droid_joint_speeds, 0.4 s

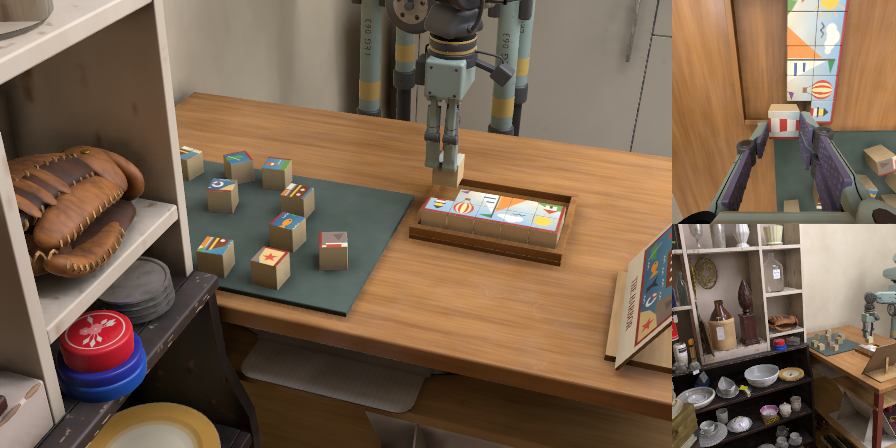R joints -80 110 80 112 68 92 -124, 635 146 103, 0 0 -100, 100 -2 0, 37. Torso joints 580. Base. Camera 1742 383 657, -80 -30 -52, -34 94 -1

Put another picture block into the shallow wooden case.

[-0.01, -0.06, 0.09, 0.06, 0.09, -0.08, -0.03, 0.73, 0.000, 0.000, 0.000, 0.000]
